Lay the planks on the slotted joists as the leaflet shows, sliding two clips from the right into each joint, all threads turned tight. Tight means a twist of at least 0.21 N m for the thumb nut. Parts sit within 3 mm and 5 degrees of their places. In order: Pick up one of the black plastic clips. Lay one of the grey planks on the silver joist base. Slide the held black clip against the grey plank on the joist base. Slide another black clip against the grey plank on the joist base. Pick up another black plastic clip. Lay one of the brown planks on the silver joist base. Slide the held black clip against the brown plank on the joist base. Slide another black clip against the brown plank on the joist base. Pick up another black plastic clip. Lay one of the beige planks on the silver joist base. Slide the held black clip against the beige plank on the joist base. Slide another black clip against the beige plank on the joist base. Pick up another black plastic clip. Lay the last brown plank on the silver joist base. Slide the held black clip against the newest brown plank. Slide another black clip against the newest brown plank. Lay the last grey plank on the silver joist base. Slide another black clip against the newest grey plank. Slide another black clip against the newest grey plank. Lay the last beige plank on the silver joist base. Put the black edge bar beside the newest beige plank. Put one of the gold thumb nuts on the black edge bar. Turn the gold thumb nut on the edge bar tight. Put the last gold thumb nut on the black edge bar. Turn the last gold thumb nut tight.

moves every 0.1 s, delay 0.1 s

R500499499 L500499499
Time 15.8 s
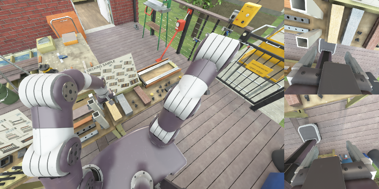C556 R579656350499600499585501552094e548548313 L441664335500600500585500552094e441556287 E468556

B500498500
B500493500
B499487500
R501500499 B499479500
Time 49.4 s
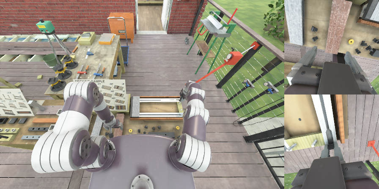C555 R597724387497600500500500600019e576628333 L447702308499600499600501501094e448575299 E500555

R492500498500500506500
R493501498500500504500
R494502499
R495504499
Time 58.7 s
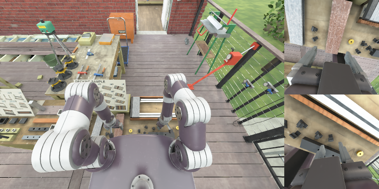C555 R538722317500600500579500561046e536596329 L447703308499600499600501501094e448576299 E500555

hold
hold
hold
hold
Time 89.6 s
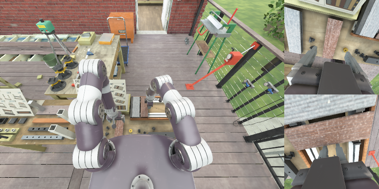C555 R514722366500600500500500600028e523603334 L449702322500600500600500501094e449575328 E500555

R499499500
hold
R499499500500500500500
hold
hold
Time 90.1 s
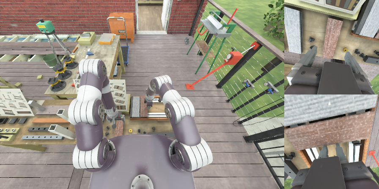C555 R514722366500600500500500600028e523603334 L449702322500600500600500501094e449575328 E500555

R503496502
R507492506500500500504
R508488515
R506486526
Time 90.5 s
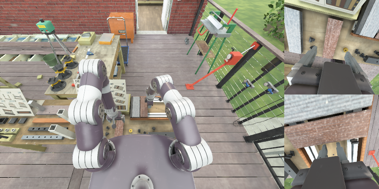C555 R516720370500600500500500600032e526602335 L449702322500600500600500501094e449575328 E500555

R506490536
R505496540
R503504531
R502511518
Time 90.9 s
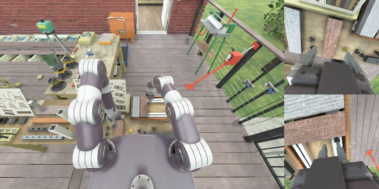C555 R518717383500600499500501600032e528607337 L449702322500600500600500501094e449575328 E500555

R501516507
R500516501
R500510499
hold
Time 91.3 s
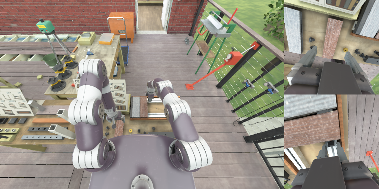C555 R518724386500600499500501600032e528618338 L449702322500600500600500501094e449575328 E500555

hold
R501500498500500500468
hold
hold
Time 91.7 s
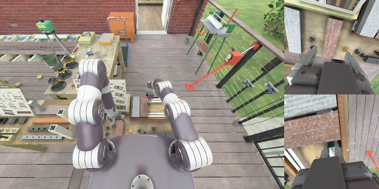C555 R518724386500600500500500600019e528618338 L449702322500600500600500501094e449575328 E500555

R500499499
hold
R497499499
R493499499
R491499499
R492499499501500501510
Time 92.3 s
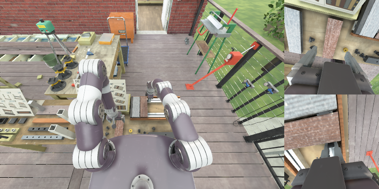C555 R516724386501600499500501600019e527619337 L449702322500600500600500501094e449575328 E500555

R495499499501501501509
hold
R500499499500500500500
hold
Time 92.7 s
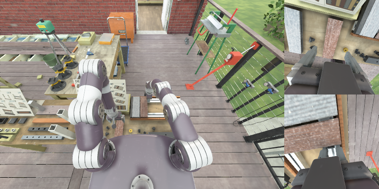C555 R514724386500600500501500600028e526619337 L449702322500600500600500501094e449575328 E500555

hold
R503493499 L490499497
R505486498500500500518 L477499494
R503477495500501500500 L462500491
R499473490500502500500 L452500490
